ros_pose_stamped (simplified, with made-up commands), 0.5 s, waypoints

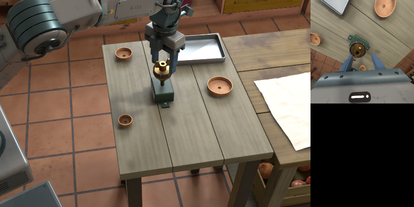R 618 -106 145, -1 0 -100, 26 -97 0, 57. Camera 126 -851 934, 36 58 -73, 85 -52 1
pose: {position: {x: 0.6180, y: -0.1055, z: 0.1449}, orientation: {x: 0.991, y: 0.132, z: -0.005, w: 0.001}}
gripper: {position: 0.0575}

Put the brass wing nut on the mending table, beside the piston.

pose: {position: {x: 0.6263, y: -0.0881, z: 0.1320}, orientation: {x: 0.991, y: 0.137, z: -0.005, w: 0.000}}
